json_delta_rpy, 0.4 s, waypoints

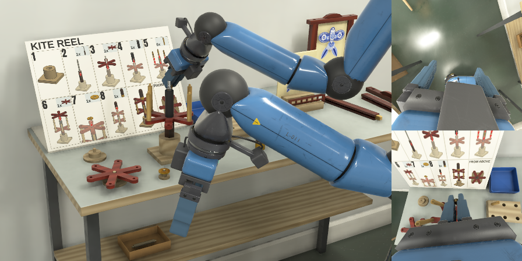R 629 -420 186, 45 -49 -74, -74 -67 0, 10. L 561 171 154, 26 -4 -97, -14 -99 0, 94. Base. Camera 525 1033 675, 2 -92 -40, -100 -3 1

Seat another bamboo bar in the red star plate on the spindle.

{"right": {"position": {"x": -1.0, "y": -0.2, "z": -3.9}, "rotation": {"roll": -0.4, "pitch": -0.2, "yaw": 0.0}, "grip": 0.00}, "left": {"position": {"x": -0.1, "y": -0.2, "z": 0.1}}, "base": {"forward": -0.1, "left": 0.1, "turn_left": 0.0}}
